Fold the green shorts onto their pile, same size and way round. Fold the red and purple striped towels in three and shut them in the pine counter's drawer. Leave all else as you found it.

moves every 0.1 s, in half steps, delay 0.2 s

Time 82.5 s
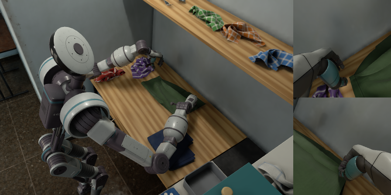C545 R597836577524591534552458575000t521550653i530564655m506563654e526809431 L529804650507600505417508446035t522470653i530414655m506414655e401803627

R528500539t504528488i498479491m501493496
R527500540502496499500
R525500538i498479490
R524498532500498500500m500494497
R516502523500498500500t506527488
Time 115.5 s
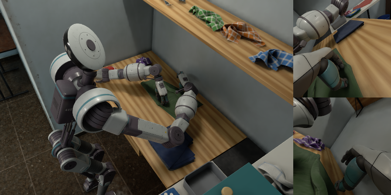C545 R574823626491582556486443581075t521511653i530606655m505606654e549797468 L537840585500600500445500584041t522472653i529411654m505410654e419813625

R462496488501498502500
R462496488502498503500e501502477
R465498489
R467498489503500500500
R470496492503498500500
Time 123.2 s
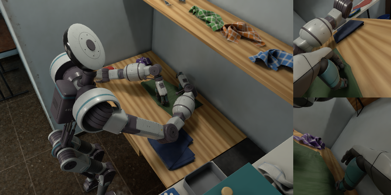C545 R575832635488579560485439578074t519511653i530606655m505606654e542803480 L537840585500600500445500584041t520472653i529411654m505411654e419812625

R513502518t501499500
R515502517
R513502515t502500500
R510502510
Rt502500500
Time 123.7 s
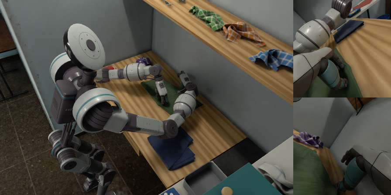C545 R579832639488579560485439578075t520510653i530606655m505606654e542801487 L537840585500600500445500584041t521472653i529411654m505411654e419813625

Rt501499500
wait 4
R501502502
Rt501499500
hold
hold
R498496501
R497490500
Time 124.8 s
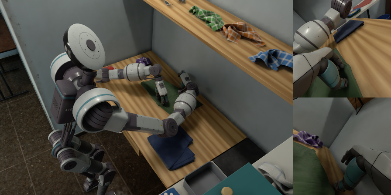C545 R580832640488579560485439578075t522511653i530606655m505606654e542800489 L537840585500600500445500584041t521472653i529411654m505411654e419813625

R496482498
R495476496
R495474496
R495476494t499500500
R494480492
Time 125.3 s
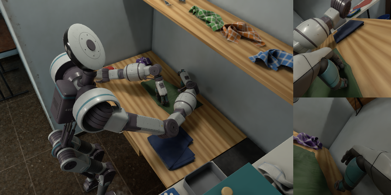C545 R579828640489579560485439578075t522510653i530606655m505606654e543800487 L537840585500600500445500584041t521472653i529411654m505411654e419813625

R495484489502500499500
R494490482504500495500e508502470
R494498475504500492500
R493498473504500492500
R493500473504500492500
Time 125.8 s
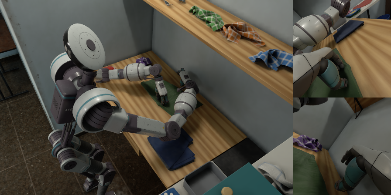C545 R577823636491579561483438577075t521510653i530606655m505606654e545799481 L537840585500600500445500584041t521472653i529411654m505411654e419813625

R492500476504500492500
R492502476504500492500
R492498476505498494500
R493502473505498494500
R493500473504500492500
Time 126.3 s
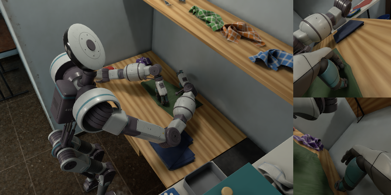C545 R575823629497576564479437574075t521510653i530606655m505606654e545802472 L537840585500600500445500584041t521472653i529411654m505411654e419813625

R493500473504500492500
R494500475504500492500
R494500475504500492500
R492500476504500492500
R493502473504500492500e496508468
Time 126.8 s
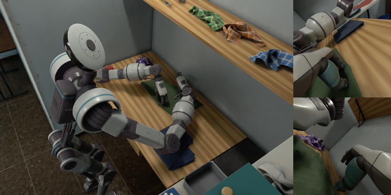C545 R573822622503574568474435572075t521510653i530606655m505606654e544805463 L537840585500600500445500584041t521472653i529411654m505411654e419813625

R493500473505500494500e496508468
R493502473505500494500
R494500475504500492500
R494500478504498492500
R496508481502498493500
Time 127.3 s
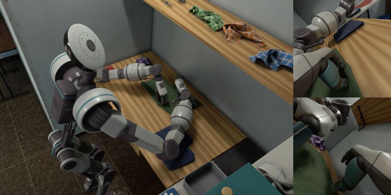C545 R572822615508570571469434569075t521510653i530606655m505606654e542808454 L537840585500600500445500584041t521472653i529411654m505411654e419813625

R498518487
R499524491
R499526496
R499526496
R499526496
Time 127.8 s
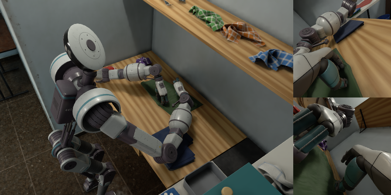C545 R571826611510569572466435568075t521510653i530606655m505606654e539811449 L537840585500600500445500584041t521472653i529411654m505411654e419813625

R500524497
R506520501
R514512505
R521506509t500499500e501498514
R527506513e504496519
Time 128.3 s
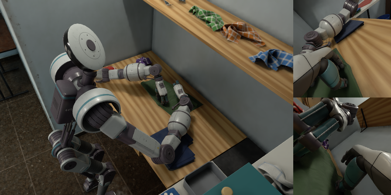C545 R571831610510569572466434567073t521512653i530606655m505606654e536814450 L537840585500600500445500584041t521472653i529411654m505411654e419813625

R528506512t500497500e503498520
R528506512t499496500e500500520
R528506512t497494500e499500523 L498506501i501501500
R528506512502500499500e499498523
R527506513t496493500
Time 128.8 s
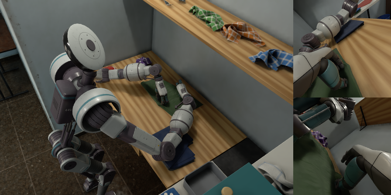C545 R578831613510569572466435568071t524514653i530606655m505606654e537813454 L537840585500600500445500584040t521472653i529411654m505411654e419813625

R529506513t495492499 L500506500
R529508513t495491499
R529508513
R528508514t495491500
R531508515t495491500
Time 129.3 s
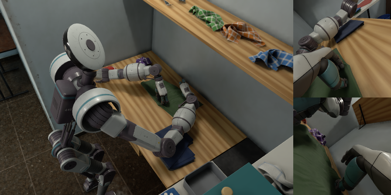C545 R583831615510569572466434568072t523513653i530606655m505606654e538812460 L537840585501600500445500583040t521472653i530412654m505411654e419812625

R531510515t494491500
R531510515502500499500t494491499
R529512513t493491499 Lt501500500m500501500
R531512515t494490499
R529510513
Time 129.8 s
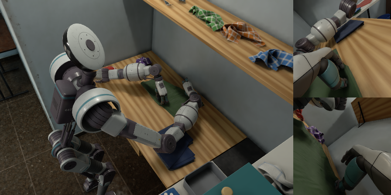C545 R590831619510569572467435568073t522512653i530606655m505606654e539810467 L537840585501600500445500583039t521472653i530413654m505411654e419812625

R527510513
R521510509t495490499e503492518
R514510505
hold
hold
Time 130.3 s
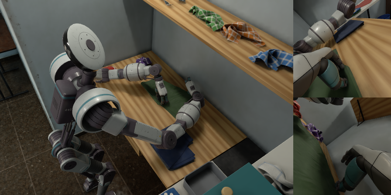C545 R596831621511569572467434568074t521511653i530606655m505606654e540808472 L537840585501600500445500584038t520471653i530413654m505412654e419812625

Rt498490500
R503506500t500496500m500498500
R501494502t502502501i500496500m500495500
R500480500500500500500t502505500i500495500m500494500
R495466496497504502500t502509500i500492500m500495500
R493462490490508507500t501510500i500496500m500495500
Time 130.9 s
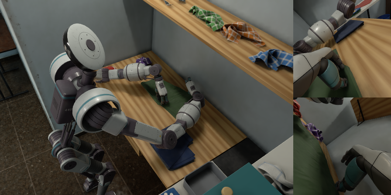C545 R596831621511569572467435568074t520510653i530605655m505604654e540808472 L537840585500600500445500584038t520471653i530413654m505412654e419813625

R492466486487514512500t501504500i500495500m500495500 L499504498
R494472482482518516500t500503500i500496500
R494478475480518517500m500499500e551434448 L500504500
R496478471479518515500t501512498i500492498m500496499e552426450
R496482464477520516500t500501500i500499500m500499500
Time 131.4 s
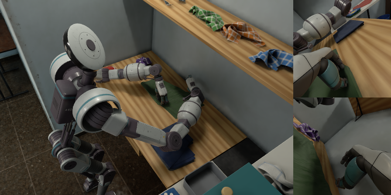C545 R594823618512577563479440577056t522520653i530596655m505595654e548800463 L537840585500600500445500584038t521471653i530414654m505412654e419812625

R495484459479520518500t500499500i500501500
R497486452479520518500
R498492450479520518500
R500494456483516515500
R501500464488512511500
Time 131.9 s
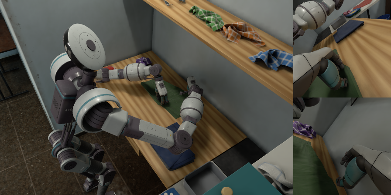C545 R593819607509589544502456590051t521523653i530594655m505594654e558783450 L537840585500600500445500584038t521471653i530413654m505412654e419813625

R500500480492506506500
hold
hold
hold
R498500507498496501500t500496500i500504500m500504500 L500502500t501501500i500498500m500499500
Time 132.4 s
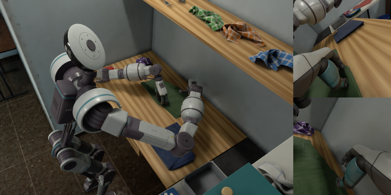C545 R593819599506594534514465593052t521522653i530594655m505594654e559780445 L537840585500600500445500584038t521471653i530413654m505412654e419813625

R492502513494490502500t500493500i500506500m500507500 L500500500t501506500i500493500m500494500
R488502521490484500500 L498496501t500511500i500488500m500489500
R486504525489480498500i500503500 L498492501t500512500i500488500m500489500
R483506525487478499500e507482547 L498490501t500509500i500491500m500492500
R485508523487478499500e505482548 L500490500i500496500
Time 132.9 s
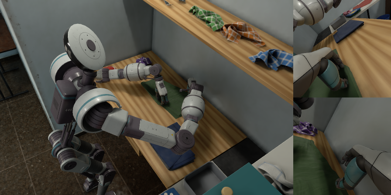C545 R591819601503595531508469595063t521517653i530599655m505600654e560779450 L537839585500600500445500584048t521476653i530407654m505407654e419813626

R485508523487478499500 L500490500m500499500
R483512525487478499500 L500492500
R485514523487478499500 L500492503
R485516523487480499500 L500494503
R486514525487480499500 L500496503
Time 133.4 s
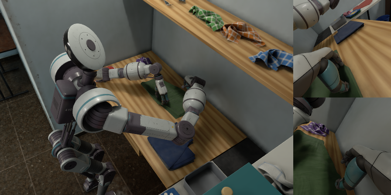C545 R587821607499598520487480597065t521515653i530600655m505601654e561775463 L537837586500600500445500584065t521485653i530399654m505399654e420811626

R485516523487478499500 Lt500499500
R485518523488478497500 L500498503
R484522526488478497500
R484526526489478495500 L498498504
R485532523489480495500 L498500504
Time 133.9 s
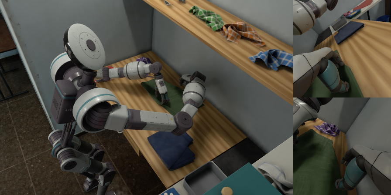C545 R583826613497600508467491594065t521515653i530600655m505601654e560773479 L537836586500600500445500584065t521484653i530399654m505399654e420811627

R491536514492484496500 L500504503
R495536506496488498500 L500510500
R500534500497494500500e493504515 L500516500
R500524500 L500518500
R500512500 L500512500
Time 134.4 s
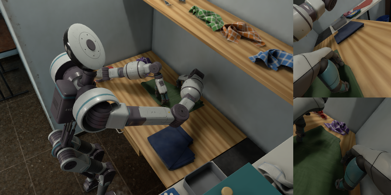C545 R580834617499600500452500588065t521515653i530600655m505601654e556774492 L537836587500600500445500584064t521484653i530399654m505399654e419811627

hold
Li500501500
R502502499
hold
R500504500 L500504500
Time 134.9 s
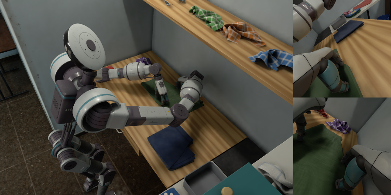C545 R580837617500600500451500587065t521515653i530600655m505601654e555774493 L537839587500600500445500584064t521484653i530399654m505399654e419812626

R500506500 L500508500
R500510500 L500508500
R500510500 L500508500
R500510500 L500508500
R500512500 L500508500i500500501m501500501
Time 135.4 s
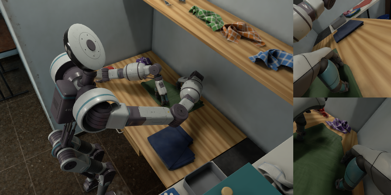C545 R580839617500600500451500587065t521515653i530600655m505601654e555775493 L537840587500600500445500584064t521484653i530400654m505399654e419812626

hold
hold
Rt500501501 L500510503
Ri501501500 Lt500500501
hold
L501508502
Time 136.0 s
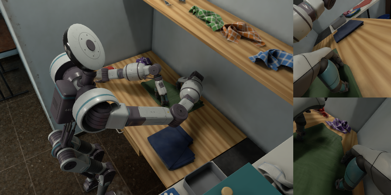C545 R580839617499600500451500587065t521515653i530600654m505601654e555775493 L537840587501600500445500584064t521484653i530400655m506400654e418812626

hold
hold
Rt500503499i500498500m500497500 Lt500498499i500502499m500503500
Rt500510499i500493500 Lt501491498i500507499
Rt501522497i500485499m500493499 Lt501480497i500514498m500507499
Rt502529495i500480497m501490498 Lt502474496i500517498m500510498
